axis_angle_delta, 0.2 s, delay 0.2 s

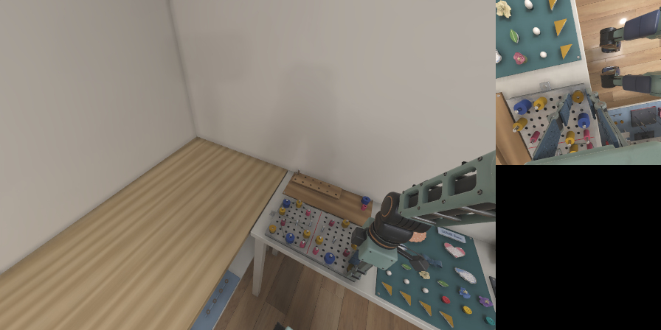R 356 67 41, 0 0 -100, -99 -16 0, 35. Base. Camera -13 185 647, 60 45 -66, 60 -80 0

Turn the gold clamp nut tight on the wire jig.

position: 0.0 0.0 4.8
base: 0.0 0.0 0.0
